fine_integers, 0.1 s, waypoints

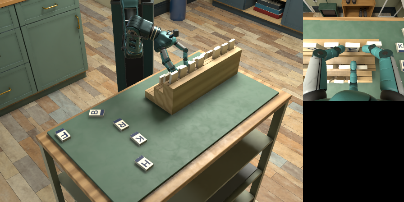R 525 245 1027, 49 51 -71, 38 -86 -35, 51, tips 0 -34 153, 29 17 152, -29 17 153. Base. Camera 1662 196 1776, -77 -4 -63, -5 100 0
52515,24519,102749,-25129,-3512,-8298,5068,0,-3364,15254,2926,1689,15233,-2900,1675,15260,0,0,0

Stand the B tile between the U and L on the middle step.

51540,21745,104150,-25131,-3515,-8303,7220,0,-4602,15254,3958,2258,15233,-3986,2345,15262,0,0,-10
